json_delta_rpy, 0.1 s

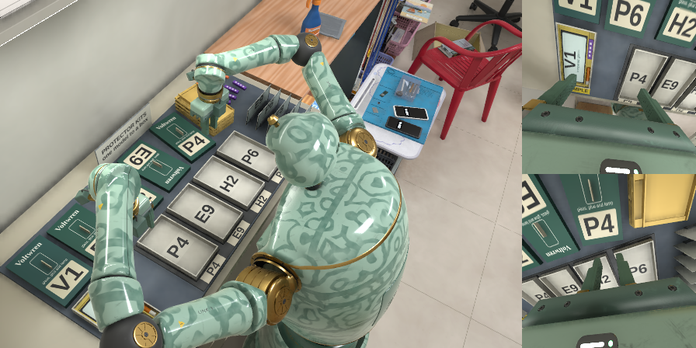R 532 -149 942, -1 0 -100, -11 -99 0, 26. L 444 285 998, -4 0 -100, 0 -100 0, 110. Base. Camera 31 617 1898, 24 -58 -78, -86 -50 11

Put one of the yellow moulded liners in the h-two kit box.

{"right": {"position": {"x": 16.2, "y": -12.2, "z": -4.7}, "rotation": {"roll": 0.0, "pitch": -0.1, "yaw": -0.8}}}
